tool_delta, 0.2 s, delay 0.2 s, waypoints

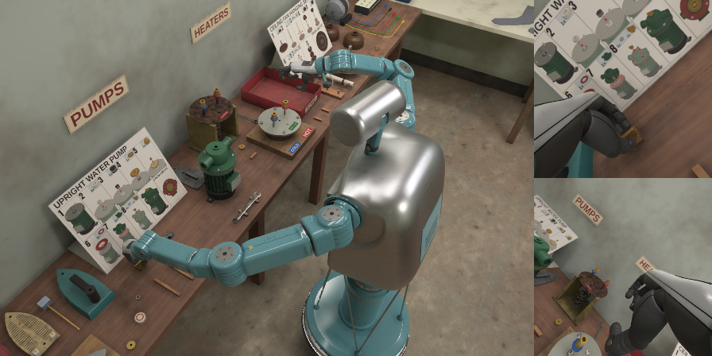R 85 1013 1394, -40 90 15, -85 -43 32, 32, tips 16 14 109, 16 80 109, 6 43 75. L -431 1314 813, 0 100 -1, 85 -1 -53, 18, tips 15 -30 124, 21 -63 126, 4 -63 125. Base. Camera 1347, 0 74 67, 100 0 0

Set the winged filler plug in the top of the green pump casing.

R500499500500500500501t500500500i499500500m501500499 L500500499501501501491t500496500i500506500m500505500 B500500500
